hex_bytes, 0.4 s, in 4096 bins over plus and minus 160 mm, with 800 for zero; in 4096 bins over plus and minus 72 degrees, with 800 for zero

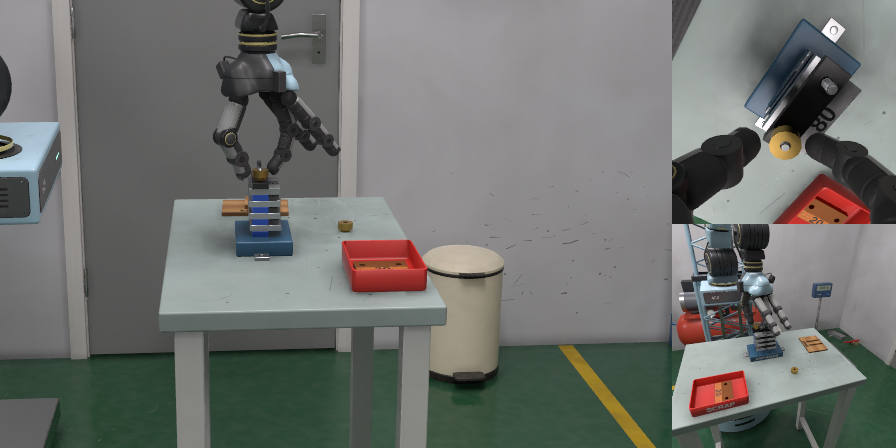R -116 388 1729, 1 100 0, 79 -1 62, 34, tips 0 -30 176, 30 123 158, 0 27 178, -30 125 157. Camera 533, 0 27 96, 100 -1 0

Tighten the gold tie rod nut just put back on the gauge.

7F78008058008033ECC708008008008008077F4800800800800800800
